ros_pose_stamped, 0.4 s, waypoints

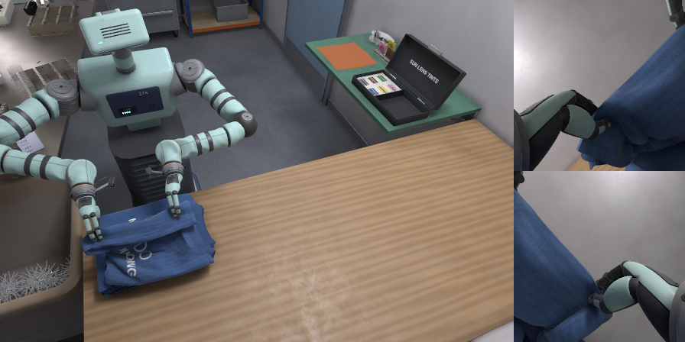R 633 -174 181, 64 2 -77, 77 3 64, 3, tips 15 33 103, 18 49 106, 4 48 106. L 628 45 180, 64 -5 -77, -76 6 -64, 2, tips 18 -37 103, 15 -54 105, 4 -49 105. Base. Camera 1201 66 985, -61 25 -75, 35 94 3
right_pose: {position: {x: 0.6330, y: -0.1744, z: 0.1805}, orientation: {x: 0.653, y: 0.677, z: 0.244, w: 0.236}}
right_gripper: {position: 0.0032}
right_thumb: {thumb_x: 0.0150, thumb_y: 0.0326, thumb_z: 0.1033}
right_index: {index_x: 0.0179, index_y: 0.0488, index_z: 0.1063}
right_middle: {middle_x: 0.0036, middle_y: 0.0481, middle_z: 0.1063}
left_pose: {position: {x: 0.6283, y: 0.0454, z: 0.1802}, orientation: {x: -0.637, y: 0.691, z: -0.251, w: 0.231}}
left_gripper: {position: 0.0023}
left_thumb: {thumb_x: 0.0178, thumb_y: -0.0370, thumb_z: 0.1026}
left_index: {index_x: 0.0153, index_y: -0.0544, index_z: 0.1049}
left_middle: {middle_x: 0.0040, middle_y: -0.0493, middle_z: 0.1046}
base: {forward: 0.0000, left: 0.0000, turn_left: 0.000}

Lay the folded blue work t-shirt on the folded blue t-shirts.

right_pose: {position: {x: 0.6043, y: -0.1755, z: 0.1499}, orientation: {x: 0.648, y: 0.671, z: 0.259, w: 0.249}}
right_gripper: {position: 0.0000}
right_thumb: {thumb_x: 0.0176, thumb_y: 0.0662, thumb_z: 0.0832}
right_index: {index_x: 0.0157, index_y: 0.0212, index_z: 0.0911}
right_middle: {middle_x: 0.0042, middle_y: 0.0328, middle_z: 0.0979}
left_pose: {position: {x: 0.5990, y: 0.0448, z: 0.1491}, orientation: {x: -0.631, y: 0.686, z: -0.266, w: 0.246}}
left_gripper: {position: 0.0000}
left_thumb: {thumb_x: 0.0183, thumb_y: -0.0663, thumb_z: 0.0831}
left_index: {index_x: 0.0169, index_y: -0.0301, index_z: 0.0939}
left_middle: {middle_x: 0.0040, middle_y: -0.0388, middle_z: 0.0992}
base: {forward: 0.0000, left: 0.0001, turn_left: 0.000}
